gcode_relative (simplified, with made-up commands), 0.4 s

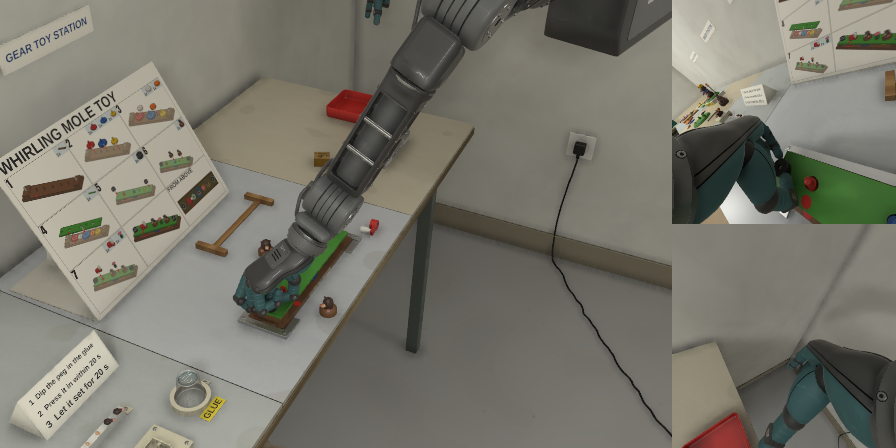R 560 25 200, -1 32 -95, 74 -64 -22, 72, tips 15 -12 123, 16 105 124, 6 44 75, -10 40 66. L 153 792 24, 1 0 -100, -41 -91 -1, 13, tips 18 -27 106, 18 -67 107, 6 -43 73, -10 -41 65. Base. Camera -514 1403 862, 52 -61 -59, -75 -66 1

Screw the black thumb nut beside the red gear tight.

T1 G91 G1 X0.0 Y0.0 Z0.0 A0.0 B0.0 C0.0 S71.9
T2 G91 G1 X-0.2 Y0.0 Z0.6 A-0.1 B-0.3 C-1.1 S0.0
T2 M100 (thumb) 2.5 -18.8 -8.0
T2 M100 (index) 3.4 16.2 -8.5
T2 M100 (middle) 0.0 0.1 -3.2
T2 M100 (ring) 0.0 0.3 -2.1
